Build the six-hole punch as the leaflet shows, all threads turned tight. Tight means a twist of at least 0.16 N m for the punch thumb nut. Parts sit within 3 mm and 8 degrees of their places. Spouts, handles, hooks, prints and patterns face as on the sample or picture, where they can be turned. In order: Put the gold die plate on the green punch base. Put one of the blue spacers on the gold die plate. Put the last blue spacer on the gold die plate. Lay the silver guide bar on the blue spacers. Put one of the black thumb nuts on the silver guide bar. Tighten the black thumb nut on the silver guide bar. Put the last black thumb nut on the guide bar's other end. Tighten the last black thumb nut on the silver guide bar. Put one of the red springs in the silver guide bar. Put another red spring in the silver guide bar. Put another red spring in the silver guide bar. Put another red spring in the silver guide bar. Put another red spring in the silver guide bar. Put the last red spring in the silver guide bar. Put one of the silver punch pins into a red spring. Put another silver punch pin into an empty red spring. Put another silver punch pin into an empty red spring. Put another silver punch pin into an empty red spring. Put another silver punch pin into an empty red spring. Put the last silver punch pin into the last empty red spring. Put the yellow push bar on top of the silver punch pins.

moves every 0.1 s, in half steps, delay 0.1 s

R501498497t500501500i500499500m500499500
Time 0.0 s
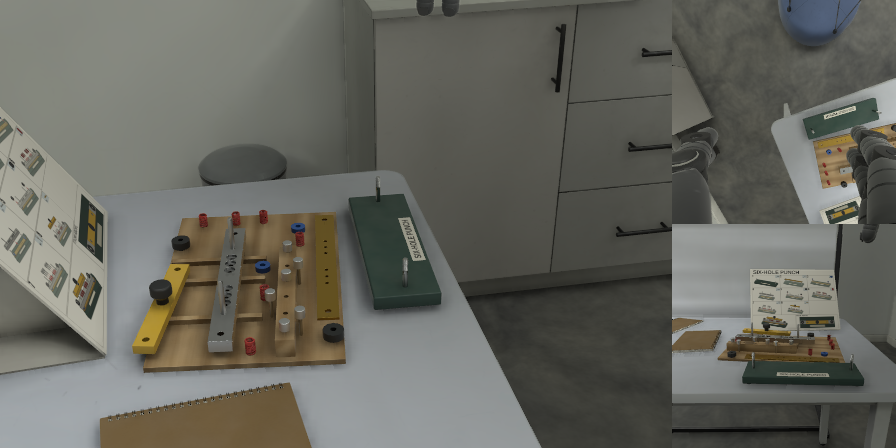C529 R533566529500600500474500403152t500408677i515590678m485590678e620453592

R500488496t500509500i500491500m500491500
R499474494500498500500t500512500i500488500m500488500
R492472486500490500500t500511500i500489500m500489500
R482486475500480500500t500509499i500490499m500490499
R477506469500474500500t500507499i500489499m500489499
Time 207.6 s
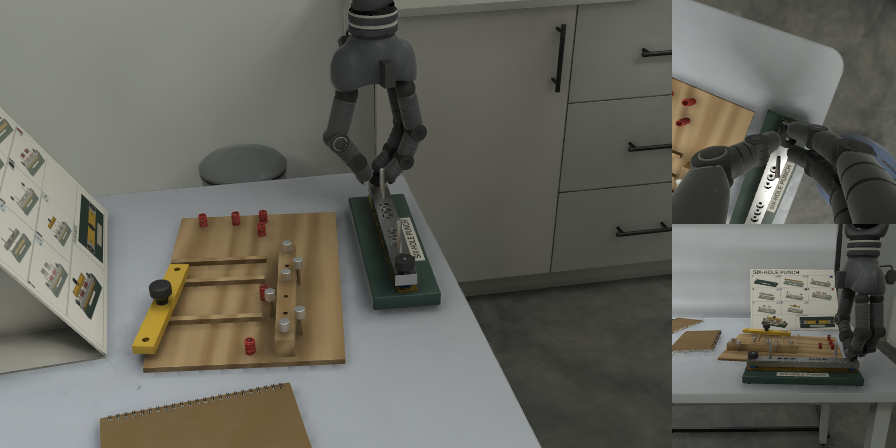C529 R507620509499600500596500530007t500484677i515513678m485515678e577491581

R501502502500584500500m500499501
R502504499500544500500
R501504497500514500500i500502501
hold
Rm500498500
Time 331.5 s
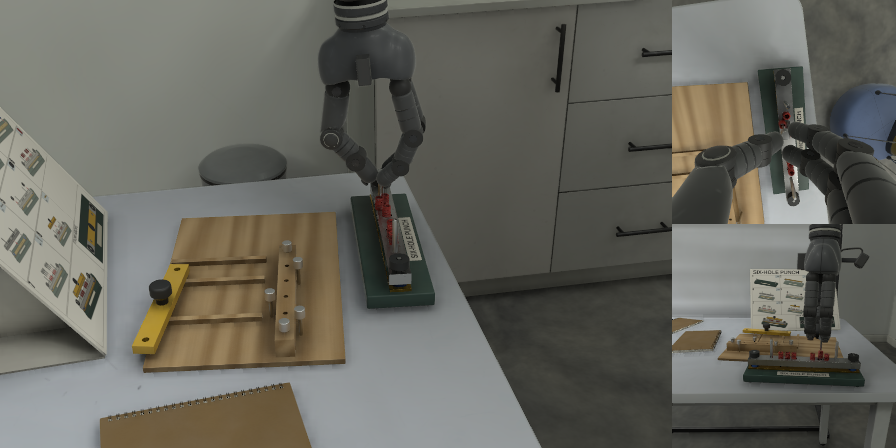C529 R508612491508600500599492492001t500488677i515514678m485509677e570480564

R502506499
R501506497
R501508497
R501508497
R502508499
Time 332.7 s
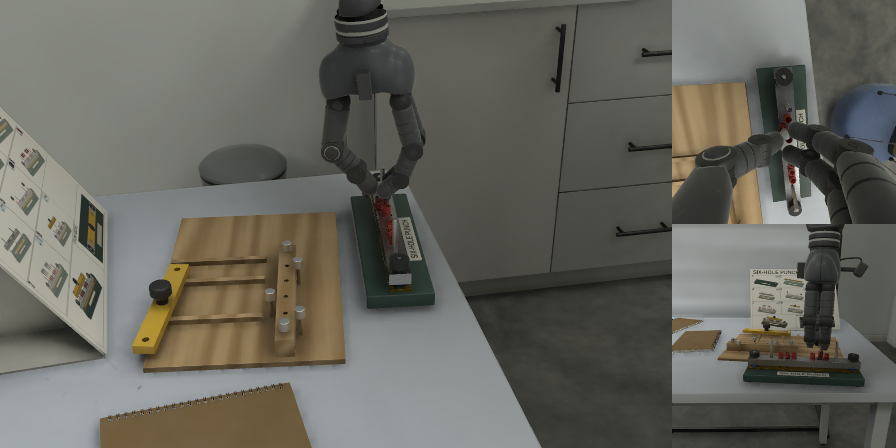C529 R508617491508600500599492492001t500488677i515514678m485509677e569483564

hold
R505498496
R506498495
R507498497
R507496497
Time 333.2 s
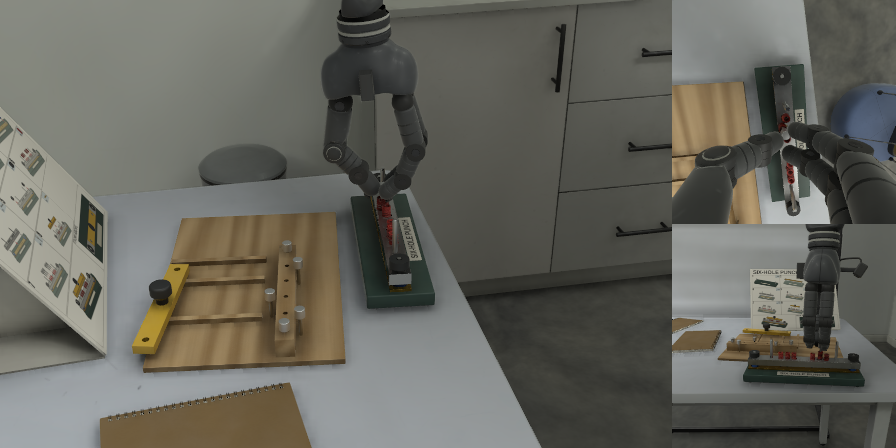C529 R509617491508600500599492492001t500488677i515514678m485509677e569483564

R507496497
hold
R505498496
hold
hold
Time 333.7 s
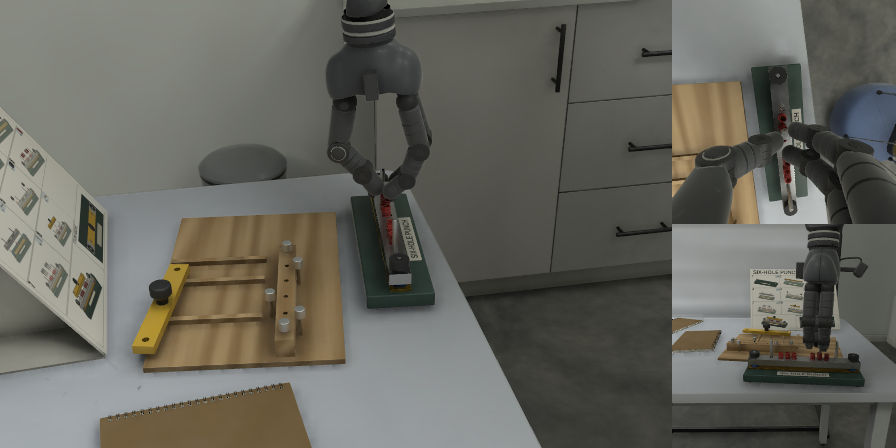C529 R510617491508600500599492492001t500488677i515514678m485509677e570483565

hold
hold
R502486499
R500476500
R499474503
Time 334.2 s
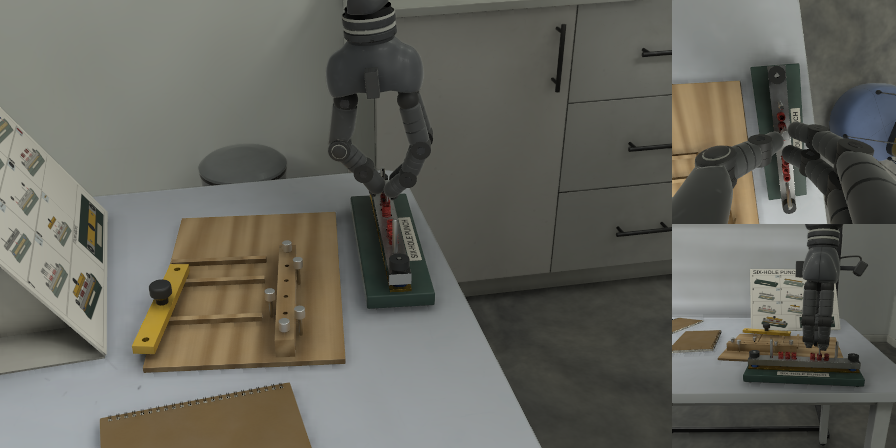C529 R510615491508600500599492492001t500488677i515514678m485509677e570482565

R500480509
R500490515
R499498518e505498506
R499500512
hold
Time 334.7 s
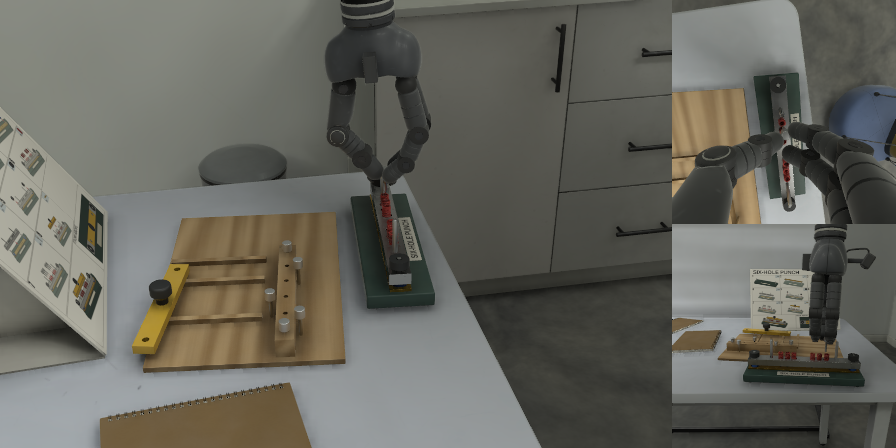C529 R509613494508600500599492492001t500488677i515514678m485509677e572480566

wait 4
R501500497
R501504497
R501506497
R501508497
R502508499
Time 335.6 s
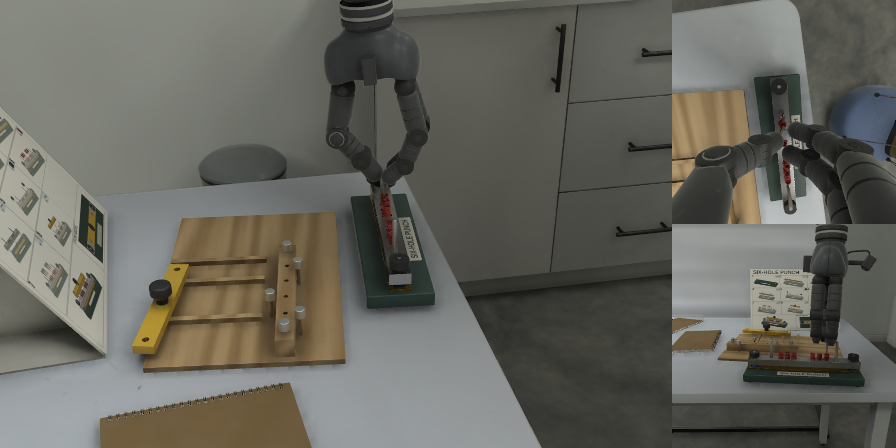C529 R509614494508600500599492492001t500488677i515514678m485509677e572480566

R502508499
R501506497
R501508497
R501508497
R502508499
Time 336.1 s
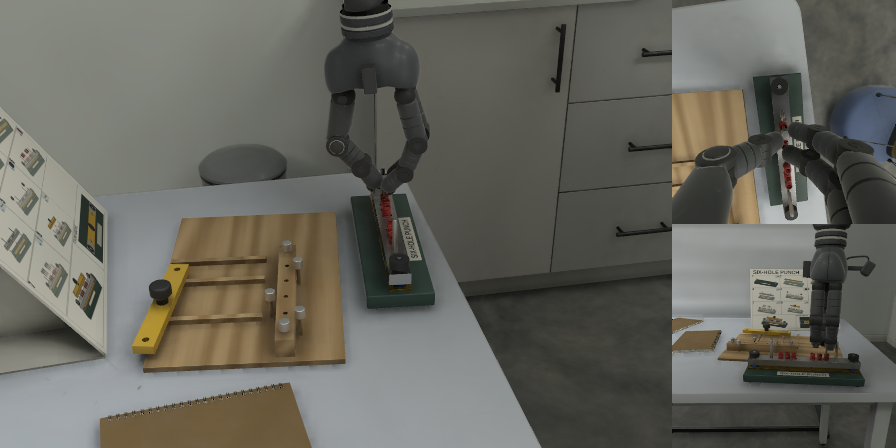C529 R509616494508600500599492492001t500488677i515514678m485509677e571482566

R502508499
R502508499
R501504497
hold
hold
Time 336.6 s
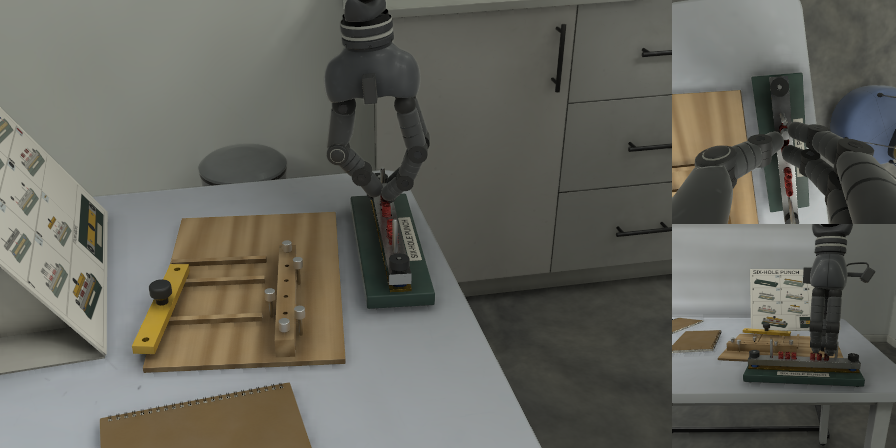C529 R509619494508600500599492492001t500488677i515514678m485509677e570484566

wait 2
Rt500502499i500496499
Rt500501500i500499500
Rt500499500i500501500m500501500
Rt500498500i500502500m500503500
Rt500496500i500503500m500504500
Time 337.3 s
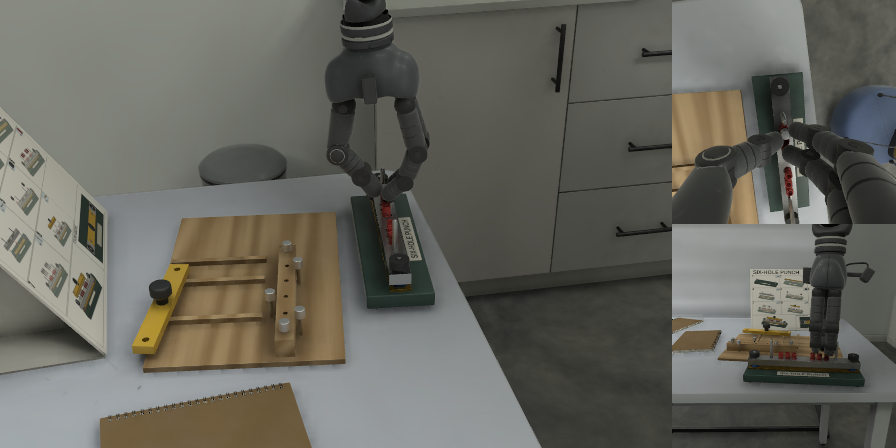C529 R509619494508600500599492492002t500487677i515515679m485509677e570484566

Rt500495500i500504500m500505500
Rt500495500m500506501
Ri500501500m500505501
hold
hold
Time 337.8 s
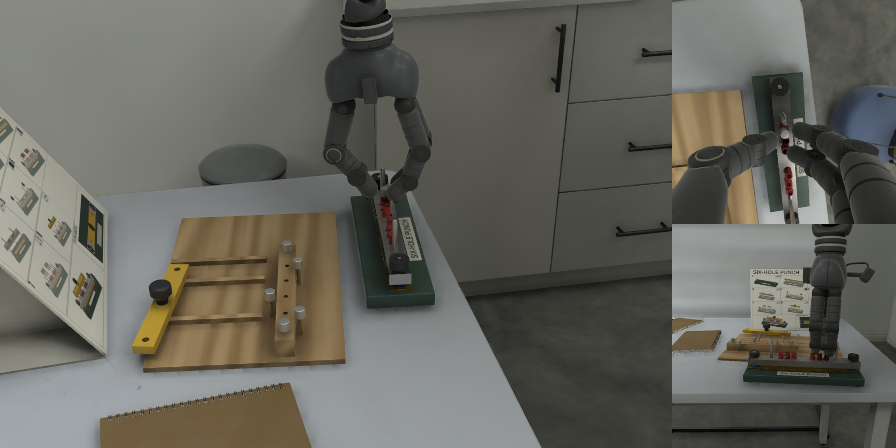C529 R509619494508600500599492492013t500481677i515519679m485515678e570484566

R501496497
R501484497
R500470496
R496450486500502500500
R489440470500506500500e501472478
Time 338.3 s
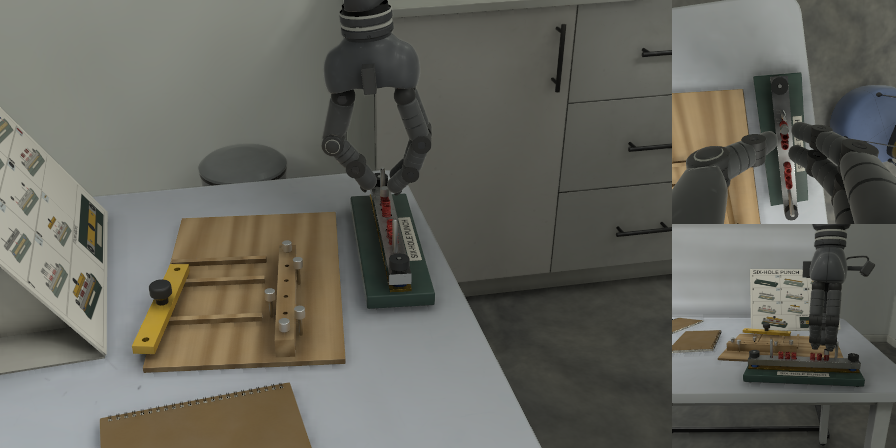C529 R509615494508600500599492492014t500481677i515518679m485517678e571482566

R473452440500512500500e481482454
R461474412500518500500e461502432
R455496400500520500500
R453502396501522502500
R456506397501522502500
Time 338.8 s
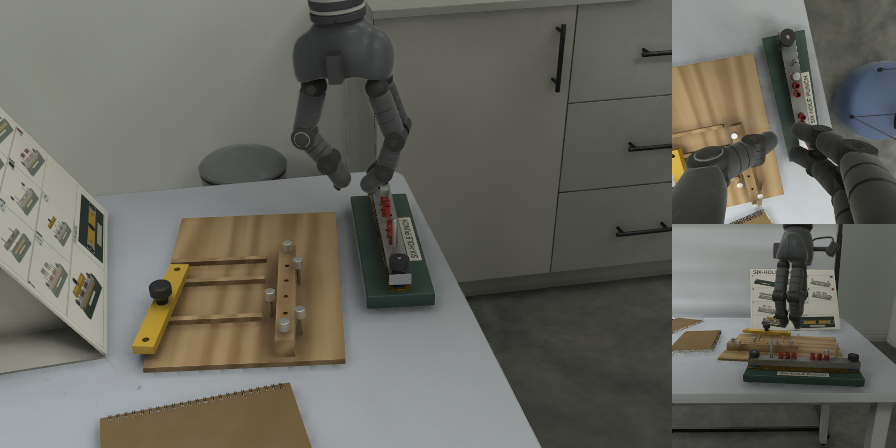C529 R500607474508600498597492478014t500481677i515518679m485517678e565480553

R458506396501520502500
R456506397501520502500e460528411
R455506395499522503500e463528409
R454508398499522503500
R457514403499520503500
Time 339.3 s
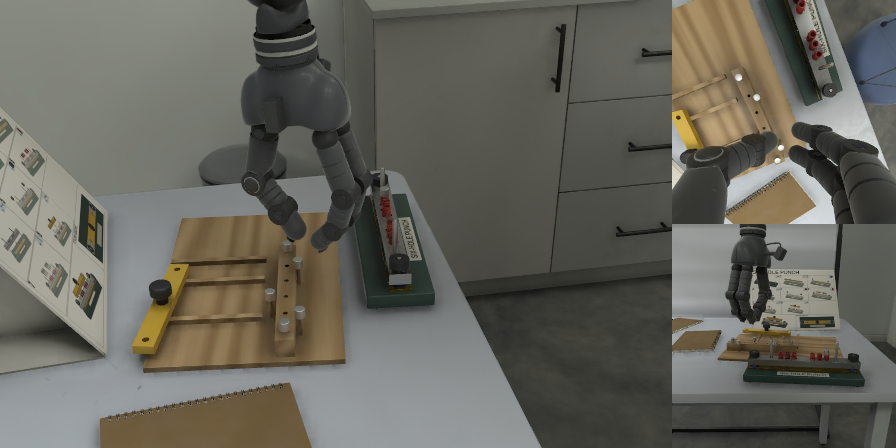C529 R487609447507600497591493459014t500481677i515518679m485517678e553486530

R468530424499516503500
R478540446500512504500
R488538473
R497528488501502502500
R501514497
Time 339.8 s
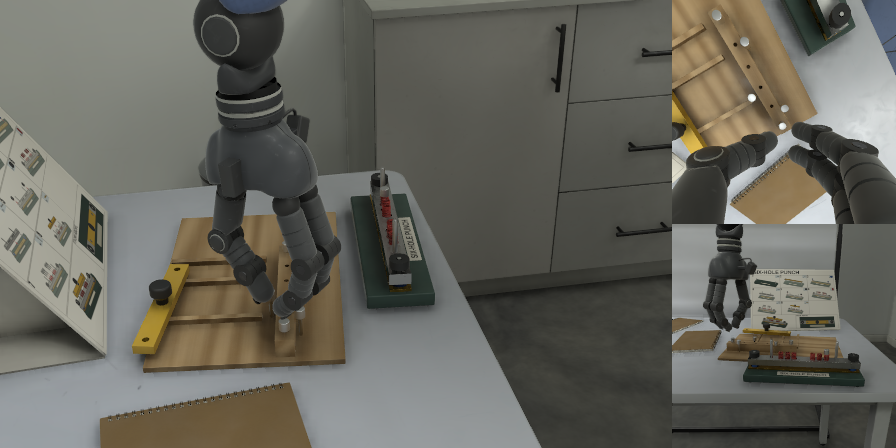C529 R480618432505600497586494450014t500481677i515518679m485517678e547496513

hold
hold
hold
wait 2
R501498502
hold
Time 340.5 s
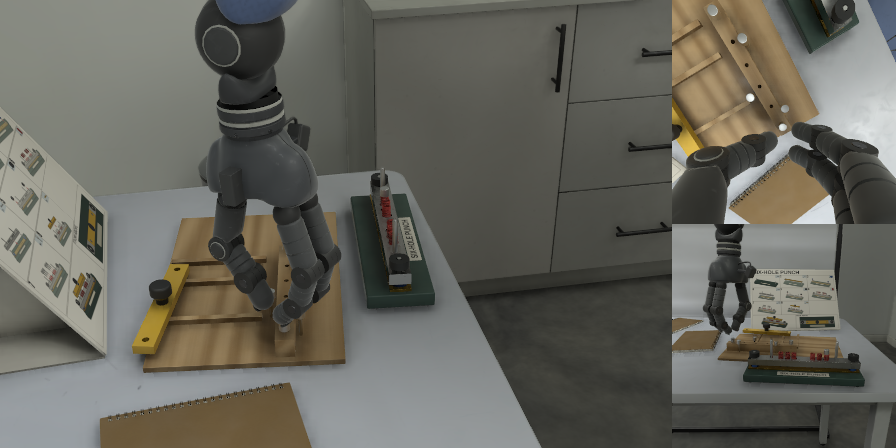C529 R480619432505600497586494449014t500481677i515518679m485517678e546498513

R502498499
hold
hold
R502508499
R502518499
R502524499
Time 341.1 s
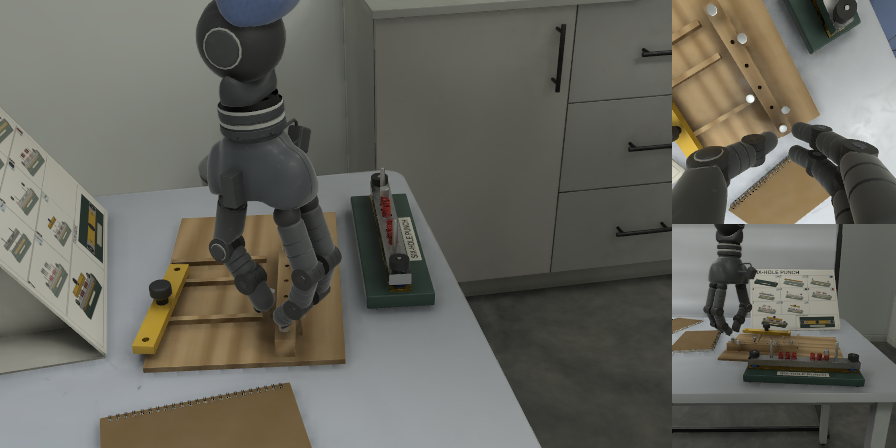C529 R480621433505600497586494449014t500481677i515518679m485517678e546498513

R501522497
R501518497
R502514499
hold
hold
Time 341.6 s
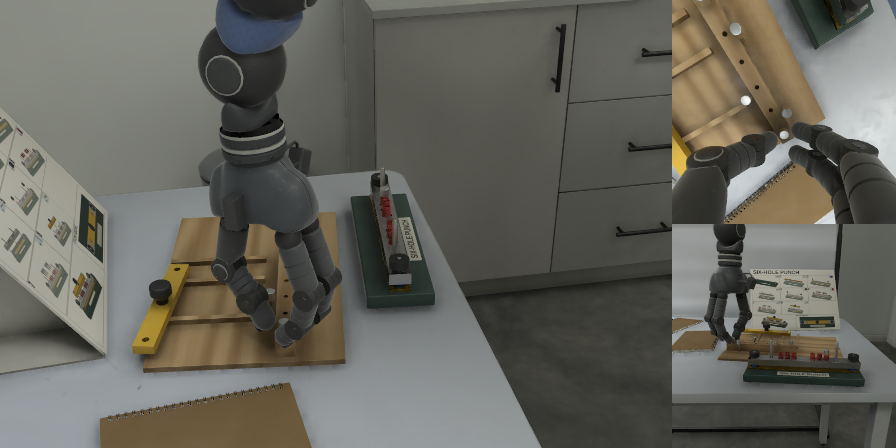C529 R480626432505600497586494449014t500481677i515518679m485517678e545502513

hold
Rt500506500i500494500m500496501
Rm500496501
Ri500494500m500495500
Rt500506499i500494499m500493499
Rt500501499i500499499m500493499
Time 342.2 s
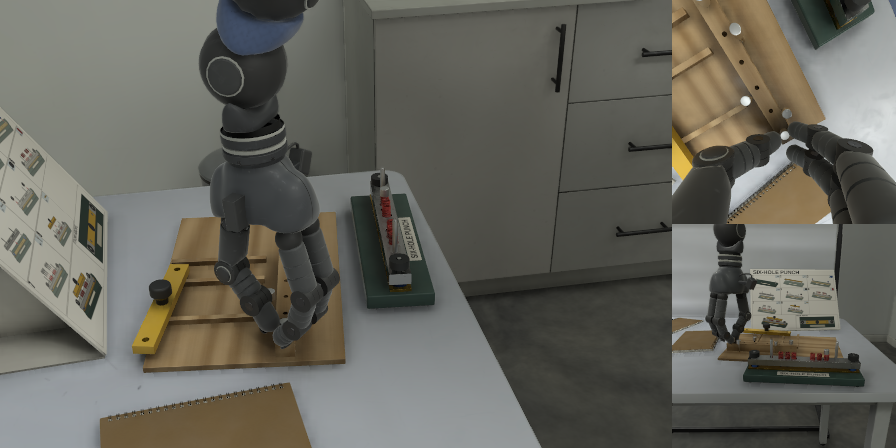C529 R480626433505600497586494449005t500486677i515514679m485513679e545502513

Rt500503499i500497499m500498499
R502492499t500502499
R502480499i500496499e503488497
R503458503e507474501
R506438508e513462509
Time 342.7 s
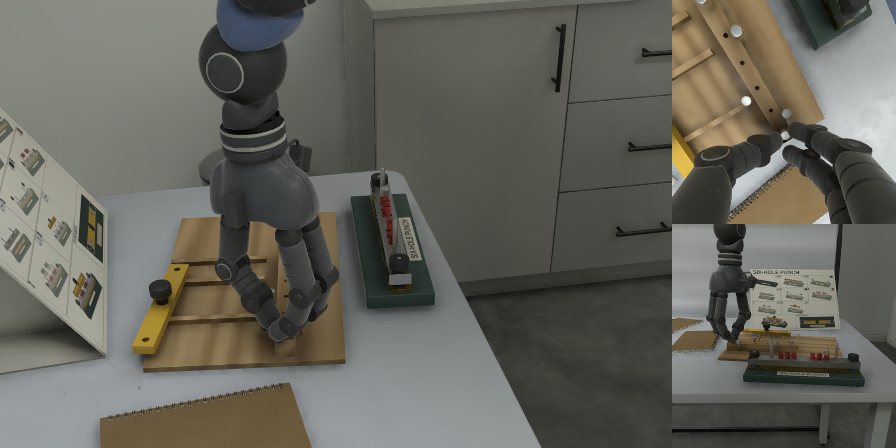C529 R480625433505600497586494449002t500487677i515513679m485509677e545501513

R518432529499498498500
R531438559499494498500
R541454582500490500500
R547472595500490500500
R549482599500490500500e534476595
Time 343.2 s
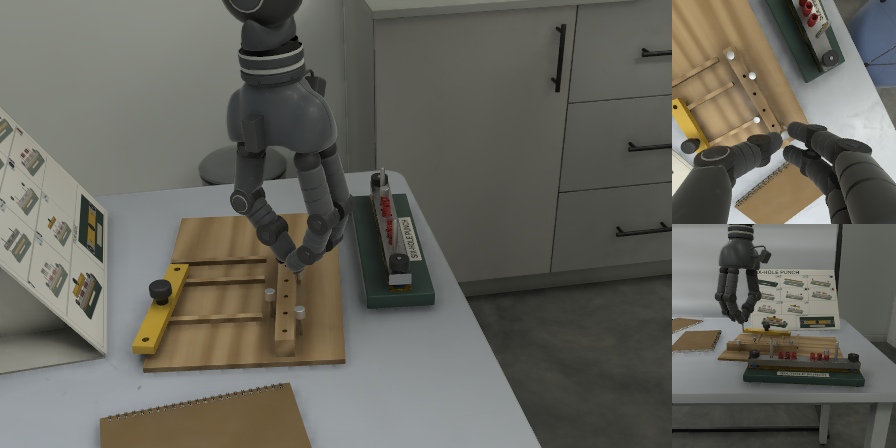C529 R486610444505600497588494453002t500487677i515513679m485510677e551489526

R549484599501492497500e538476590
R550484596501492497500e541478587
R550484596501492497500e544482588
R550486596502490499500e546484587
R550488596502490499500e548488582
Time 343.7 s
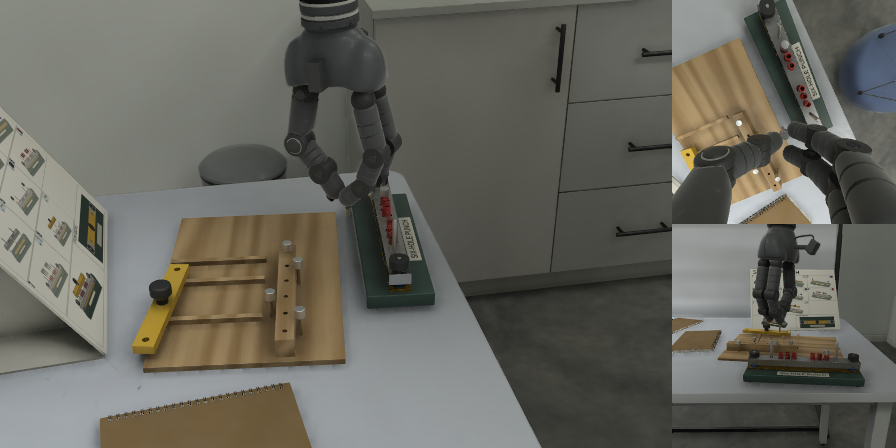C529 R499606470505600497591494460002t500487677i515513679m485510677e563482552

R542500584501492497500e540498570
R533520564501494497500e526510552
R522534538e509518531
R510532517
R503520503
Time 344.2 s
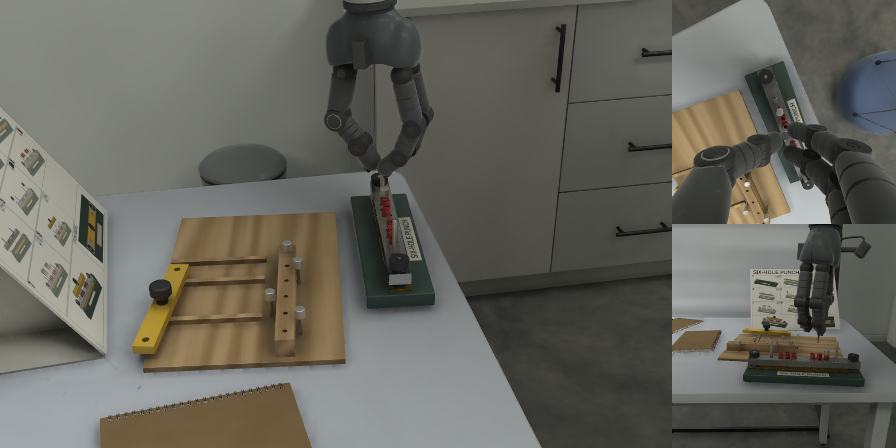C529 R509609490506600497594494466002t500487677i515513679m485510677e572482569

hold
hold
hold
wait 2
R501498497
hold
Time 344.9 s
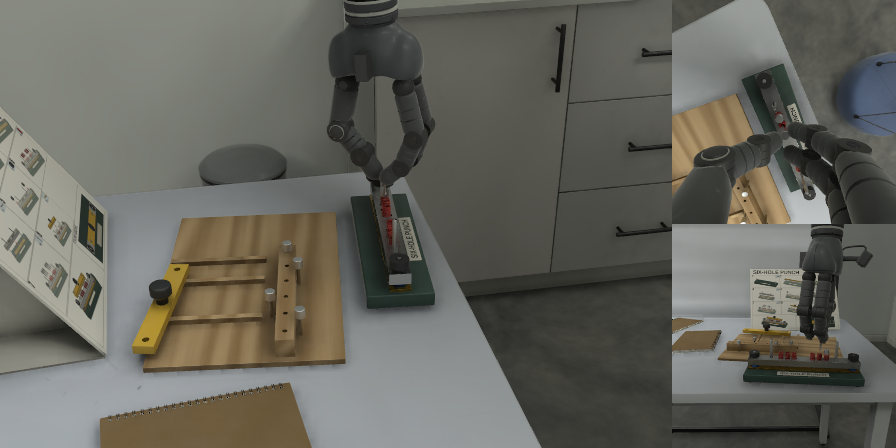C529 R510612491506600498594494466002t500487677i515513679m485510677e572483569

R501498497
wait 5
R501500497t500503499i500495498m500499500
R500504496
R500508496499500498500
R501508497501500497500i500495498
R502508499501500497500
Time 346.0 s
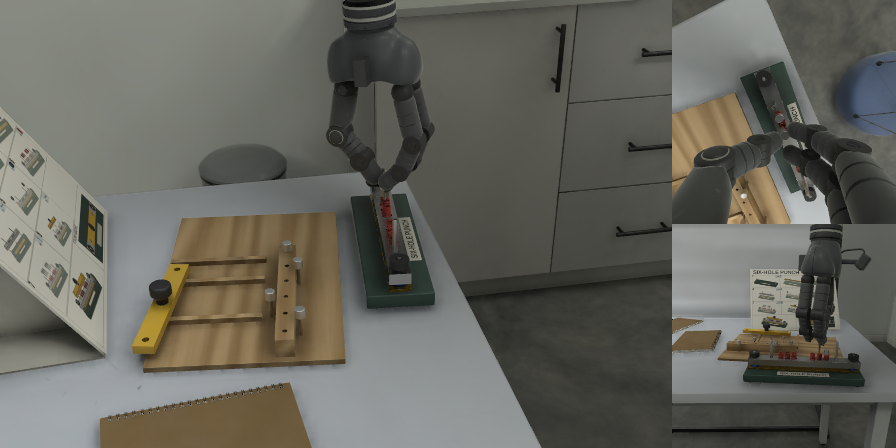C529 R509613491507600498594493466001t500487677i515513679m485509677e571484568

R501508497
R501510497501500497500
R501510497
R502508499
R502508499
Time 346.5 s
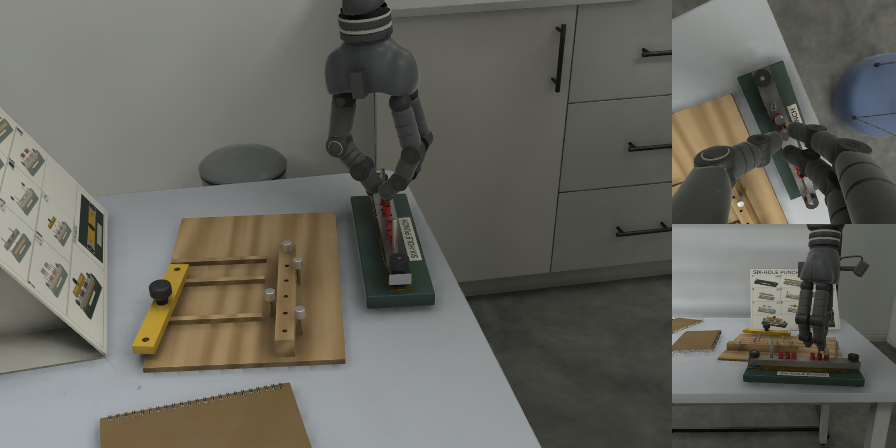C529 R509617490509600498594491466001t500487677i515513679m485509677e569486567

R502508499
R501508497
R501504497
hold
hold
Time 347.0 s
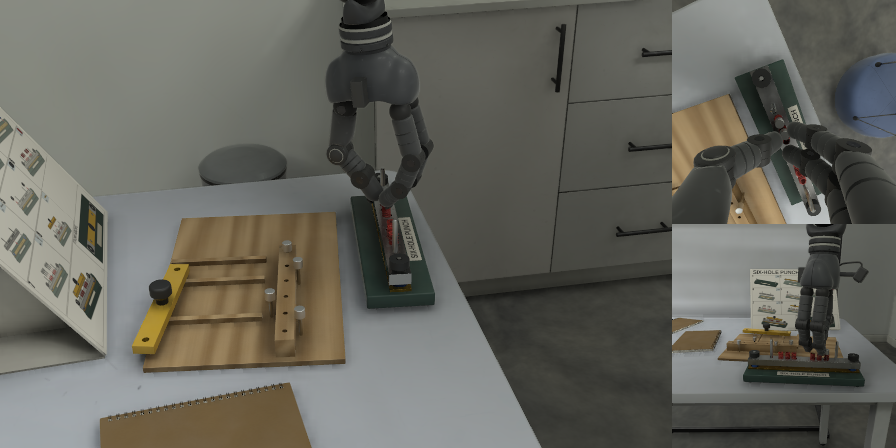C529 R509619491509600498594491466001t500487677i515513679m485509677e569488567

Ri500496499
Rt500501500i500499500
Rt500499500i500501500m500501500
Rt500498500i500502500m500503500
Rt500496500i500503500m500504500
Rt500495500i500504500m500505500
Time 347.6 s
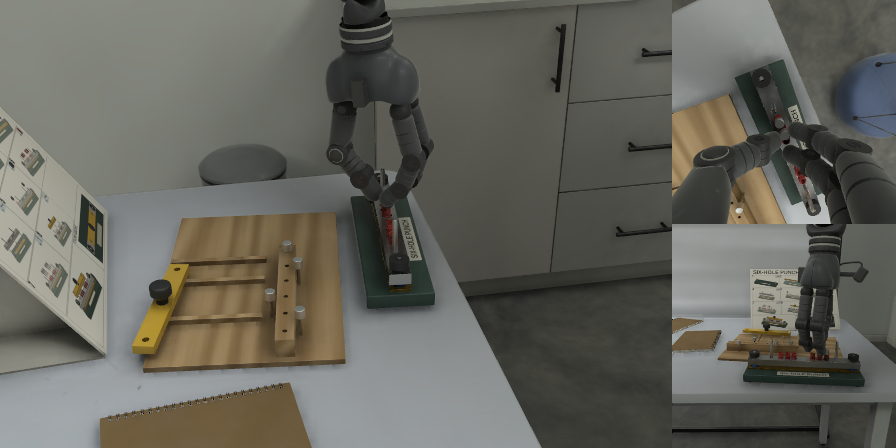C529 R509619491509600498594491466004t500486677i515514679m485510677e569488567

Rm500506501
Ri500502499
Rm500504500
Rm500502500
R501496497
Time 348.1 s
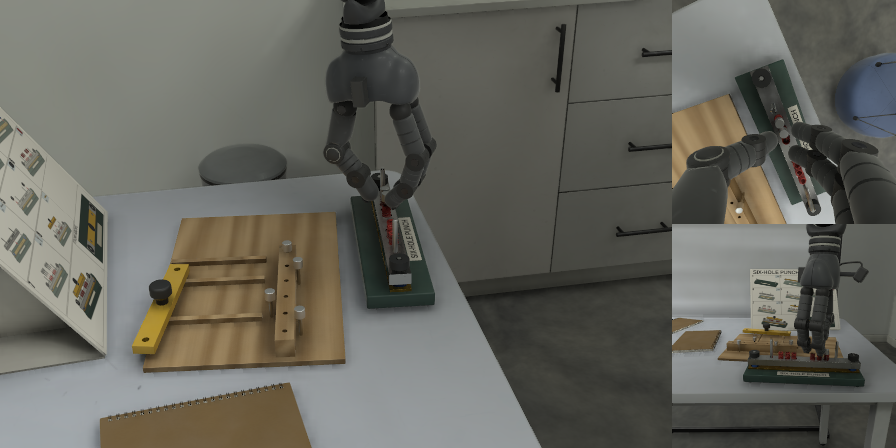C529 R509619491509600498594491466014t500481677i515518678m485517678e569488567

R499486498
R499472498500498500500
R490452493500494500500e507472490
R481442487500490500500e503464477
R458454475501478502500e489472457
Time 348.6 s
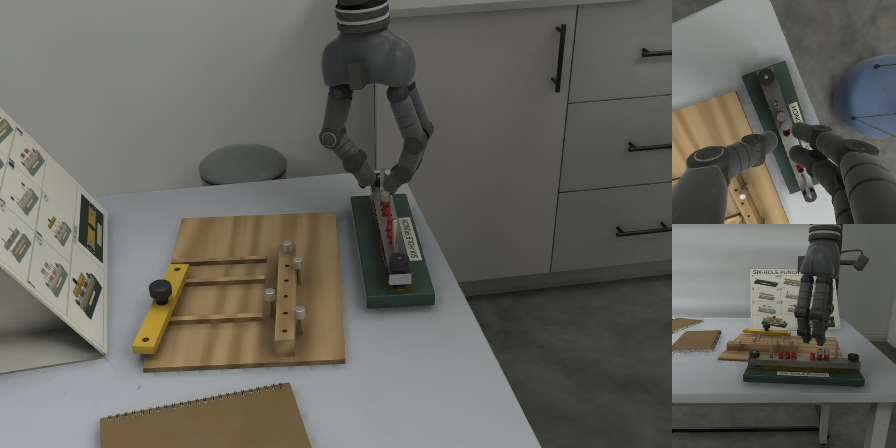C529 R508612490509600498595491469014t500481677i515518678m485517678e570485567

R441476465499468503500e473488440
R430496461499464503500e464498429
R427506460499464503500
R430516461499462503500
R433522462499464503500
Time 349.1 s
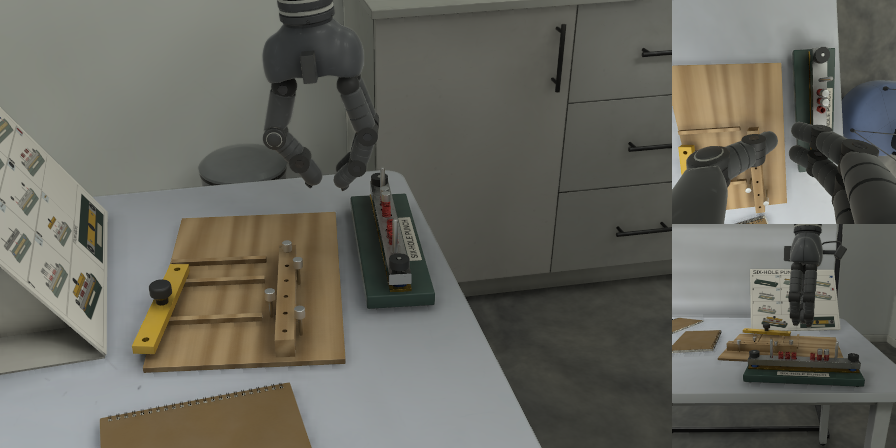C529 R491609482508600500600492497014t500481677i515518678m485517678e563480551

R445532470500468504500
R462540478500476504500
R478538486499486503500
R493530494
R499514498
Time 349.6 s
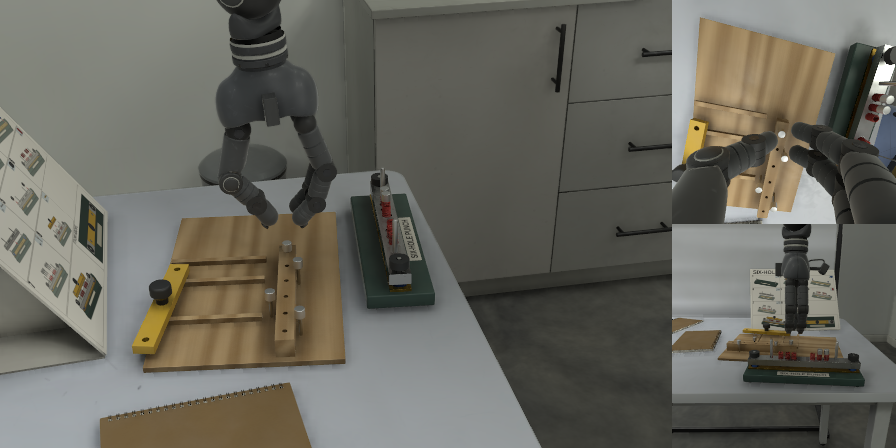C529 R479618476507600501598493520014t500481677i515518678m485517678e555486537

R502502499501500502500
hold
hold
R502508499
R502520499
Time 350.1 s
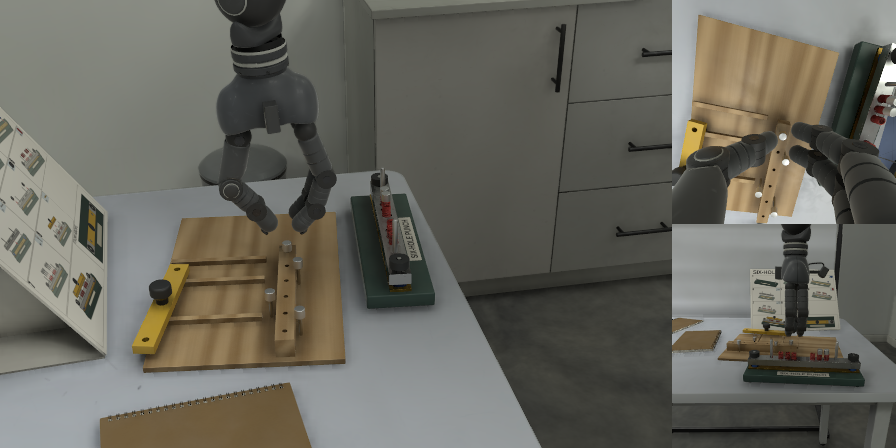C529 R479619476506600501598494520014t500481677i515518678m485517678e555487537

R502524499
R501520497
R501516497e495510494
R501512497e495510494
R502506499
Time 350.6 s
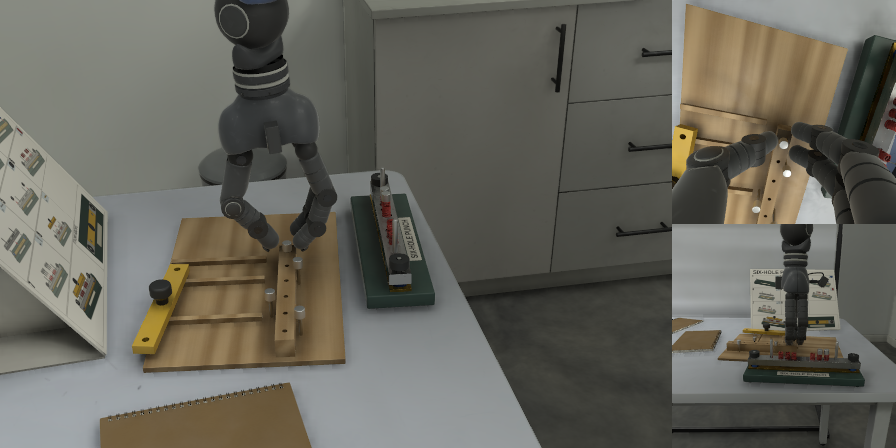C529 R479625476506600501598494520014t500481677i515518678m485517678e554490537

hold
R502498499
hold
Rt500505500i500496500m500496500
Rt500506500i500495500
Rt500506500i500495500m500495500
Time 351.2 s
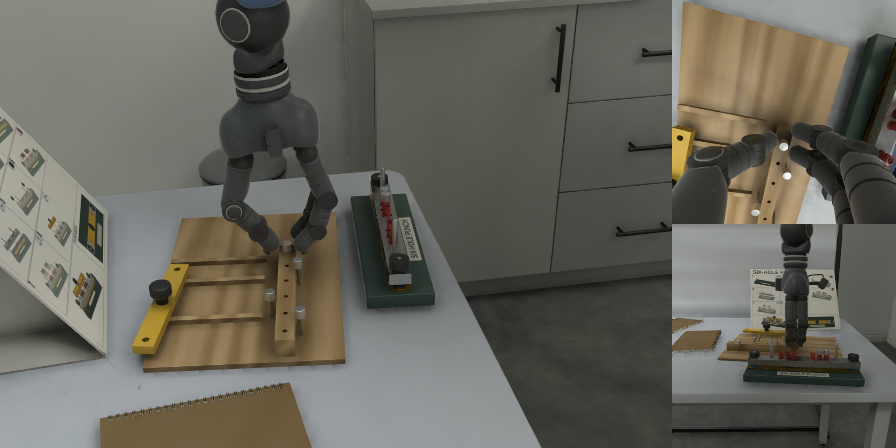C529 R479626476506600501598494520013t500481677i515518678m485517678e553491537

Rt500506500i500495500m500495500
Rt500501500i500495500m500500501
Ri500495500m500501500
Rt500503499i500499500m500498499
Rt500505498i500500499m500496498
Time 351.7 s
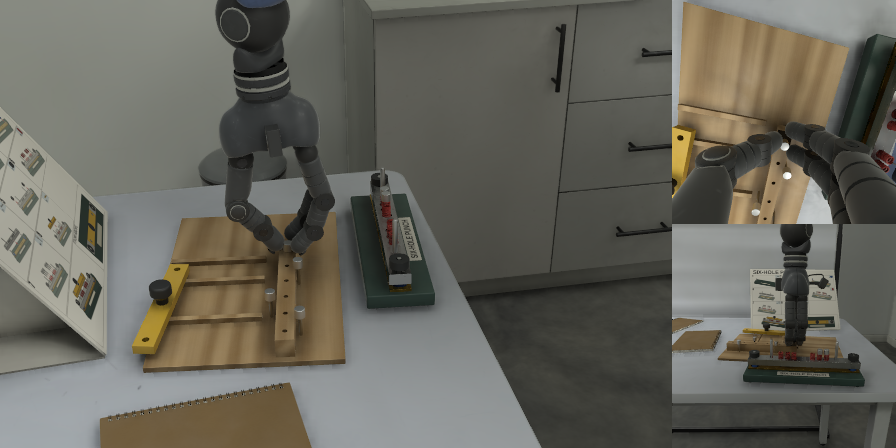C529 R479626476506600501598494520003t500486677i515510678m485514679e553491537

R502496499m500496499
R502486499
R501474497t500503499
R505456498
R512444497
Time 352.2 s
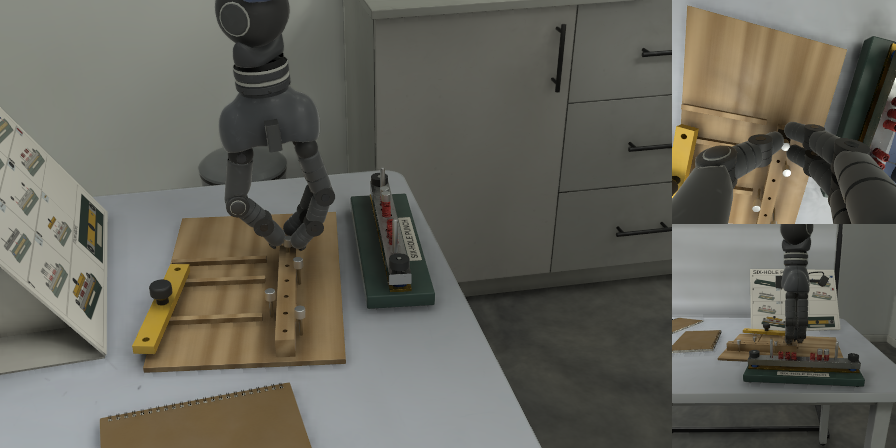C529 R479624476506600501598494520001t500488677i515510677m485514679e554490537

R531434495
R554432493
R576444494e533456535
R589460493e532464538
R593478491e529476540
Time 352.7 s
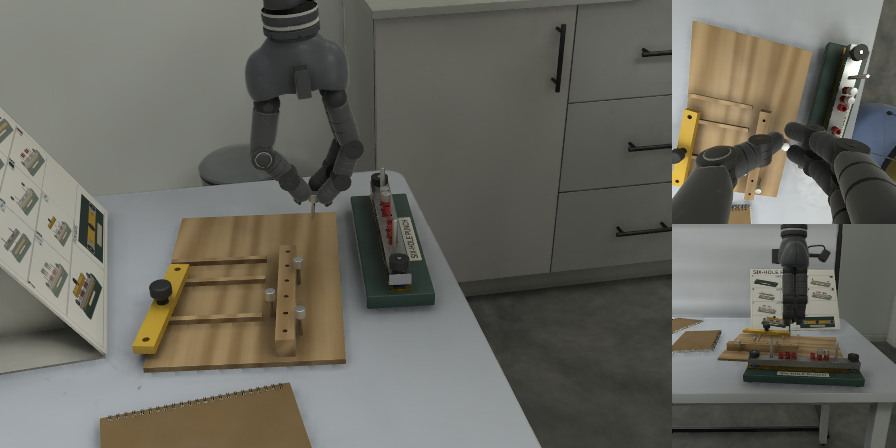C529 R490609475505600501598495520001t500488677i515510677m485514679e561478543

R586488492
R567508494
R548526494
R525530493
R511522495
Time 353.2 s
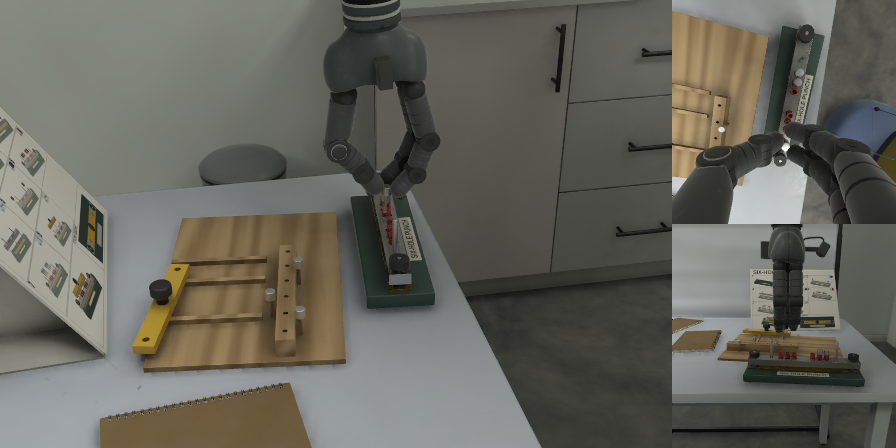C529 R509608474505600501598495520001t500488677i515510677m485514679e566475551

R503512497
hold
hold
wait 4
R502500499t500503499i500499500m500494498
R499504498499500498500
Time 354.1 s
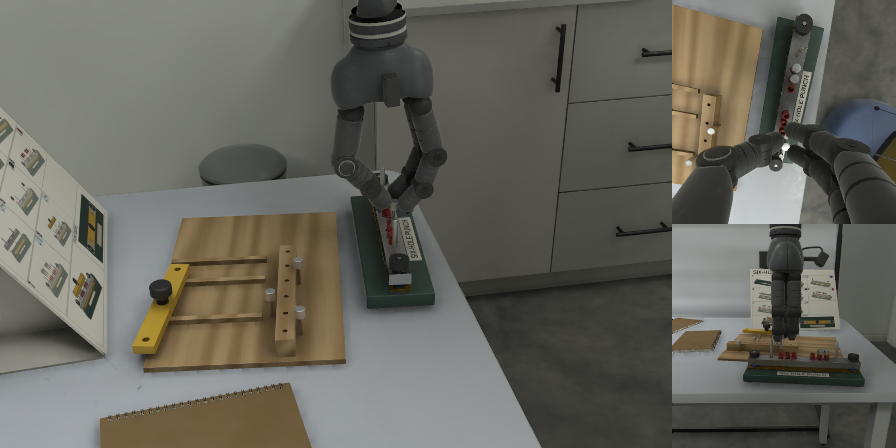C529 R511612473506600501598494519001t500488677i515510677m485514679e565478552

R497508497498500495500t500504499
R498508496499500494500
R501508497499500494500
R502508499500500496500
R500510500498500496500
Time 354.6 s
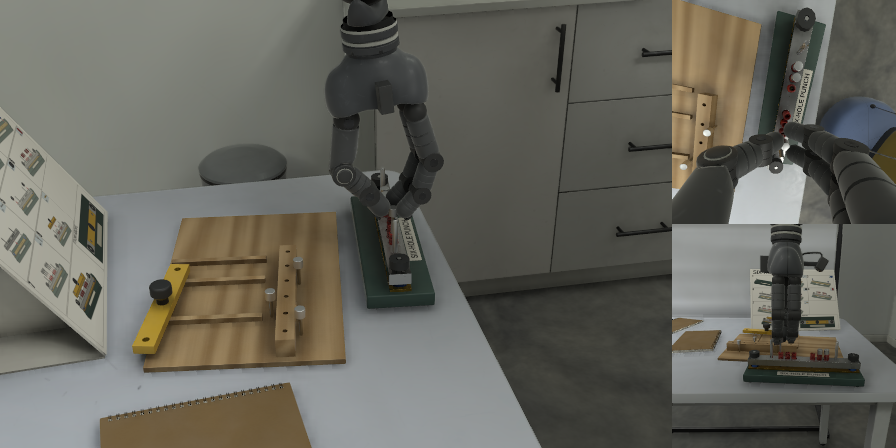C529 R510614473510599500598490520001t500488677i515509677m485514679e564480551

R502510499
R502510499
R501508497
R501508497
R501508497
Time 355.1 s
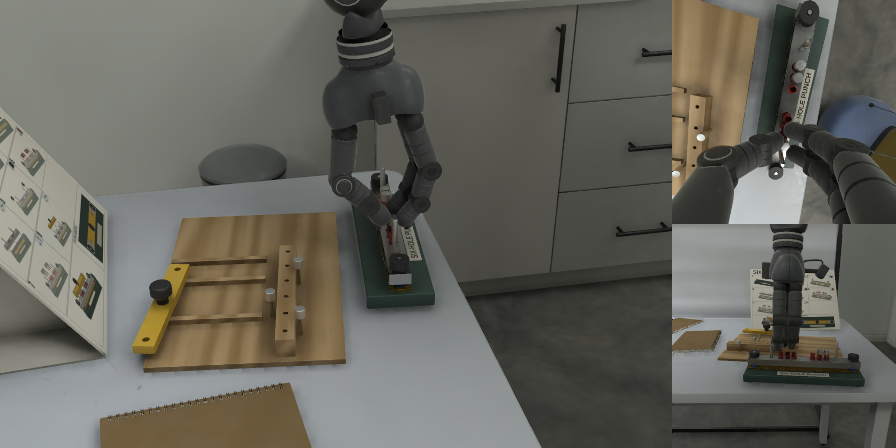C529 R510617473512599499597488520001t500488677i515509677m485514679e563482551

R502506499
hold
hold
hold
Rt500502499m500497499
Rt500499500m500499500
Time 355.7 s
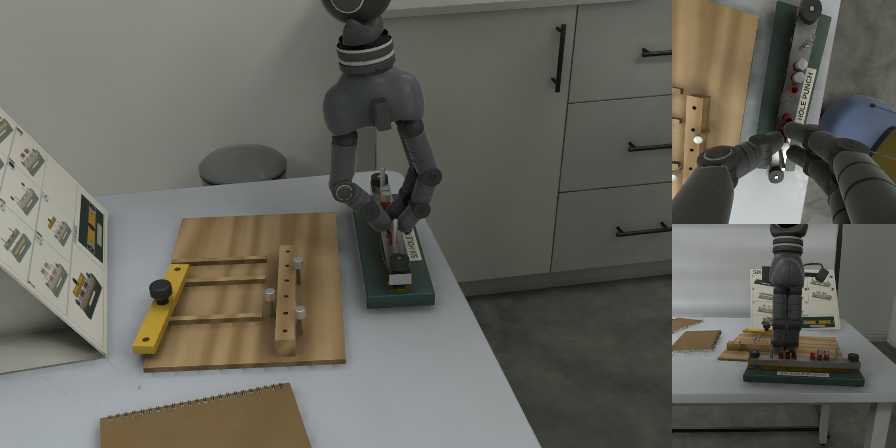C529 R510619473512599499597489520001t500488677i515509677m485514679e562483551

Rt500498500i500502500m500502500
Rt500497500i500503500m500503500
Rt500497500i500505500m500504500
Rt500494499i500506500m500505499
Ri500506500m500502499
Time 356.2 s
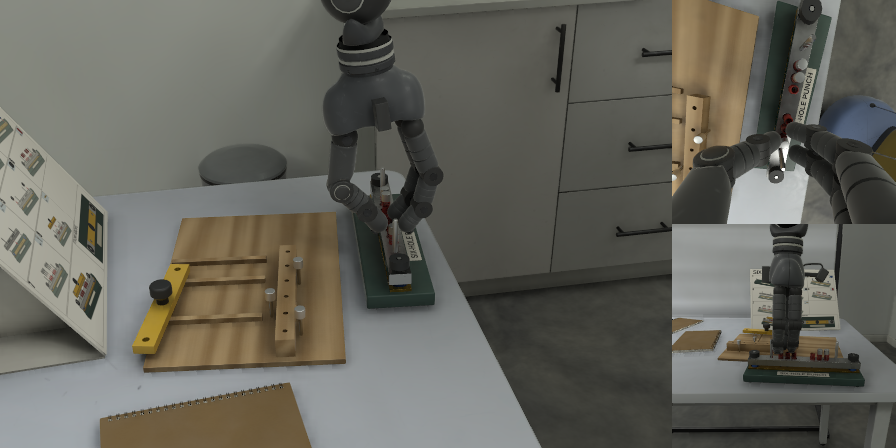C529 R510619473512599499597489520008t500485677i515512677m485517679e562483551

Ri500504501
Rt500499500m500499500
Ri500501501
R501490497
R501478497
R496462495e506478489
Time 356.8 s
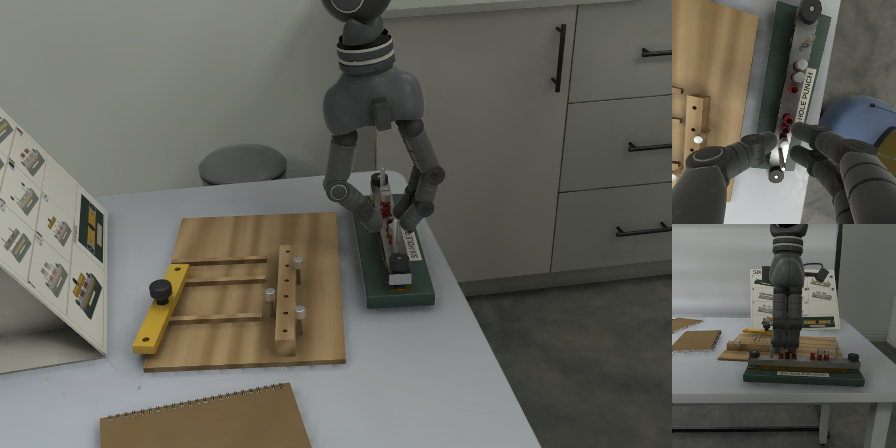C529 R510618473512599499597489520015t500481677i515517678m485518678e562483551

R488446488
R466446474501500502500
R440464455502498504500
R421488441
R411504435502496504500
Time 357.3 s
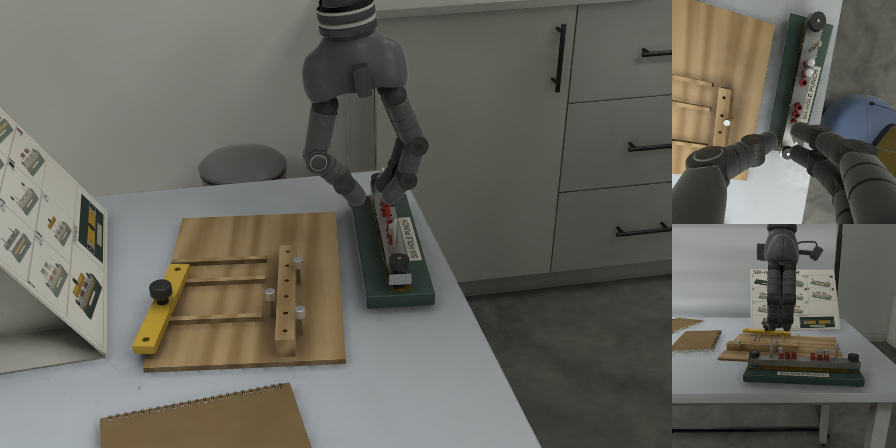C529 R503608468511599500597490520015t500481677i515517678m485518678e562477544

R412512436502496505500
R418516438501498508500e465528406
R431526450501498506500
R449538464501498506500
R468542477
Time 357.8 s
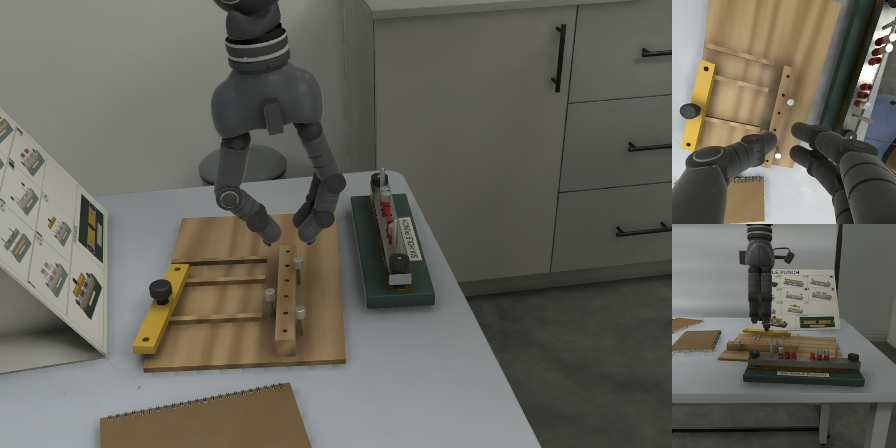C529 R480611453508600501597492523015t500481677i515517678m485518678e553483520

R486536489
R498522496
hold
hold
hold
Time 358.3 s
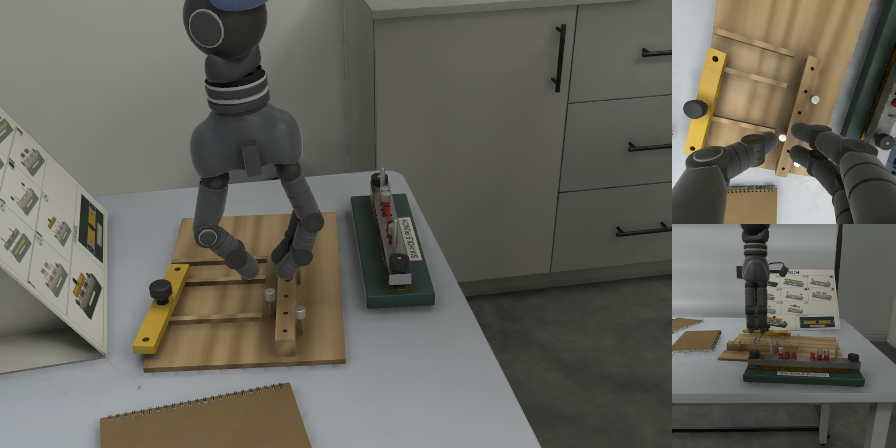C529 R476619450506600501597494523015t500481677i515517678m485518678e549490516

hold
hold
hold
R502498499
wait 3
R501510497
R501520497
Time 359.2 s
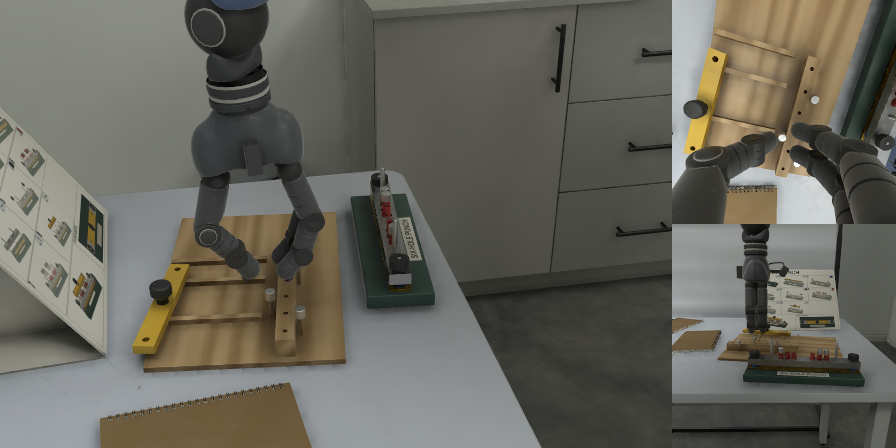C529 R476619450506600501597494523015t500481677i515517678m485518678e549489516

R502524499
R502518499
R501516497
R501514497
hold
